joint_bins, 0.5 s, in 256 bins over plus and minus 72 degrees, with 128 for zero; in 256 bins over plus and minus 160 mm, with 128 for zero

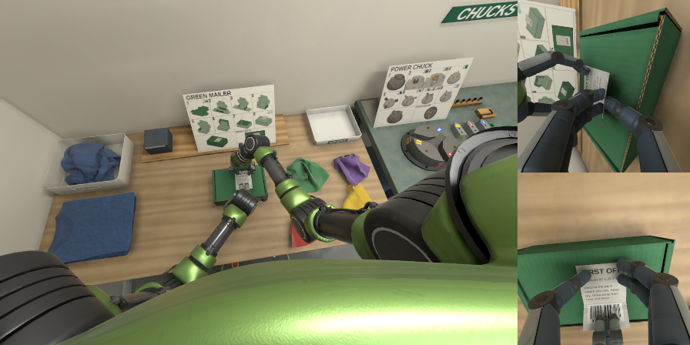R joints -16 11 75 38 -73 103, 516 -31 892, 0 -1 -100, -7 -100 1, 36, tips 0 -27 145, 12 26 146, -12 26 147. L joints -46 -8 93 -7 -77 43, 429 -22 899, 76 -6 -64, -64 5 -77, 0, tips 0 7 144, 12 -4 146, -12 -4 146. Torso joints 801. Base. Camera 93 -13 1785, 41 -9 -91, -21 -98 0

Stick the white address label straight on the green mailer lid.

126 121 135 127 129 130 73 128 128 128 128 128 128 128 128 128 128 128 128 128 128 128 0 128 128 128 128 128 128 128 128 128 128 128 128 128
